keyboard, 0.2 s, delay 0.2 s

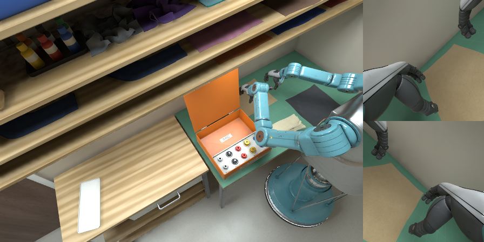R 424 1076 939, -1 100 2, -46 -2 89, 70, tips 15 4 124, 21 89 125, 4 89 125. L 250 1076 850, -1 100 2, 46 2 -89, 70, tips 15 -5 125, 21 -89 126, 4 -89 125. Base. Camera 1178, -13 83 55, 99 16 0

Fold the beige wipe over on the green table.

R> a9 f14 w9 L> a8 f14 w9 e1
